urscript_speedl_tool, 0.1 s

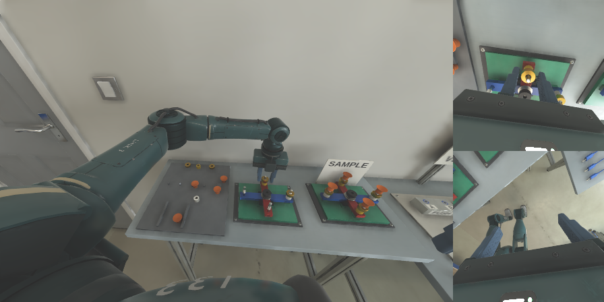R 380 245 70, 0 100 0, 91 0 -42, 110. L 148 433 395, 0 100 0, 99 0 -17, 36. Base. Camera 504, 0 61 80, 100 0 0

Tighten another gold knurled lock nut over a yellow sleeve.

speedl(in_tool([0.000, 0.000, 0.000, 0.00, 0.00, 0.00]), a=5) # right
rq_move(0) # right
speedl(in_tool([0.000, 0.001, 0.000, 0.05, 0.03, -2.28]), a=5) # left
rq_move(172) # left
set_base([0.000, 0.000, 0.00])
